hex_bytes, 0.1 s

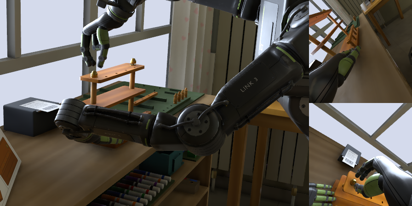R -143 246 1312, 1 100 1, -85 0 53, 13, tips 14 32 125, 24 60 126, 6 61 126, -10 40 66, -22 39 59. L -116 491 1202, 4 97 22, -24 22 -94, 29, tips 56 -104 74, 27 -143 98, 4 -153 102, -18 -144 99, -40 -123 85. Base. Camera 469, 2 26 97, 100 -6 0

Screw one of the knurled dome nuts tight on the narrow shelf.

800800800800800748BB1800800800800800800800800800800800800800800800800800800800800800D9F800800800800800800800800800800800800800800800800800800
